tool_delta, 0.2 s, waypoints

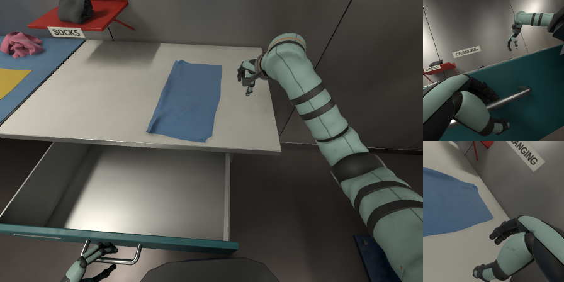R 110 356 479, -5 98 17, -28 -17 95, 49, tips 12 8 105, 18 70 105, 3 71 105. L -248 550 23, 61 67 43, -5 57 -82, 30, tips 13 -18 105, 18 -61 105, 3 -61 105. Base. Head -3 42. Camera 1286, 1 81 59, 100 -1 0

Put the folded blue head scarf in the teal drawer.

R500500500500500500501t500500500i500500500m500499500 L500500493500500500510t500507500i500492500m500492500 B500500500 E500500
